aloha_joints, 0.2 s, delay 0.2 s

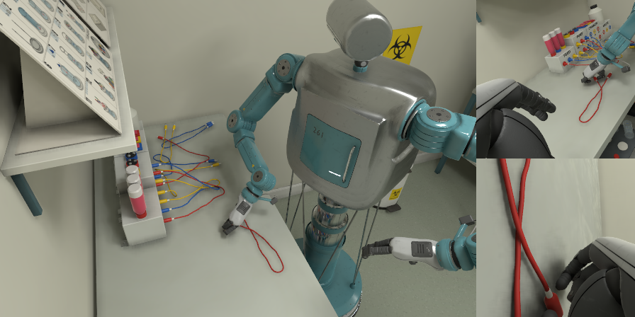R joints 25 33 -71 107 -18 -77 41, 404 -173 -1, 23 -48 -84, 91 42 1, 17, tips 16 24 106, 17 67 107, 6 44 71. L joints 85 103 -96 122 133 -53 -48, 292 327 250, -18 -34 -92, -64 75 -15, 96, tips 15 12 123, 21 -106 124, 4 -106 125. Torso joints 374. Base. Camera 900 455 978, -51 -58 -64, -75 66 0
[1.487, 1.803, -1.668, 2.123, 2.326, -0.926, -0.835, 1.00, 0.015, 0.012, 0.123, 0.021, -0.106, 0.124, 0.004, -0.106, 0.125, 0.443, 0.576, -1.235, 1.874, -0.308, -1.340, 0.707, 0.17, 0.016, 0.024, 0.106, 0.017, 0.067, 0.107, 0.006, 0.044, 0.071, 0.374, 0.000, 0.000, 0.000]

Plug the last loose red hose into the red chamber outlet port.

[1.488, 1.802, -1.668, 2.123, 2.326, -0.926, -0.833, 1.00, 0.015, 0.012, 0.123, 0.021, -0.106, 0.124, 0.004, -0.106, 0.125, 0.440, 0.580, -1.238, 1.877, -0.309, -1.338, 0.707, 0.14, 0.017, 0.027, 0.106, 0.017, 0.065, 0.108, 0.006, 0.044, 0.075, 0.374, 0.000, 0.000, 0.000]
